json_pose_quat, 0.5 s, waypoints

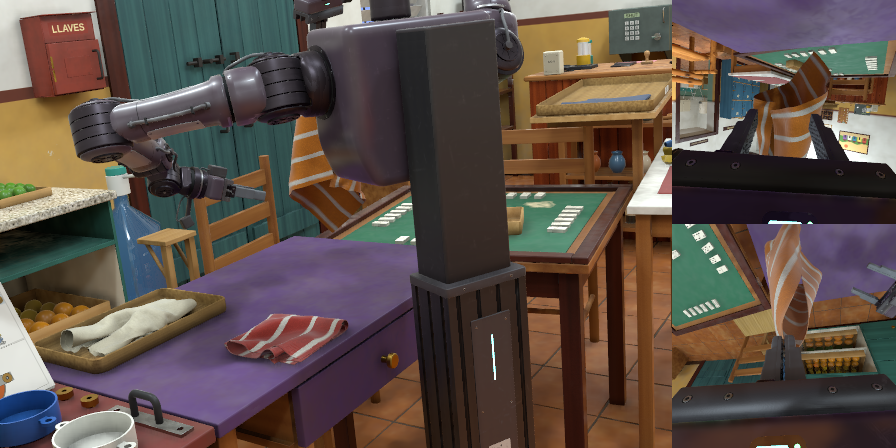R 470 -44 1301, 37 -1 -93, -31 94 -13, 2. L 477 148 1003, 0 -94 -34, 100 0 0, 59. Base. Camera -1166 749 1341, 87 -42 -24, -46 -88 -11
{"right": {"position": [0.470, -0.044, 1.301], "rotation": [0.183, -0.166, 0.968, -0.037], "gripper": 0.002}, "left": {"position": [0.477, 0.148, 1.003], "rotation": [0.407, 0.579, 0.579, -0.405], "gripper": 0.059}, "base": [0.000, 0.000, 0.000]}

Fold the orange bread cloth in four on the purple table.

{"right": {"position": [0.464, -0.044, 1.304], "rotation": [0.186, -0.167, 0.968, -0.038], "gripper": 0.000}, "left": {"position": [0.472, 0.148, 1.005], "rotation": [0.408, 0.580, 0.578, -0.403]}, "base": [-0.109, -0.047, 0.186]}
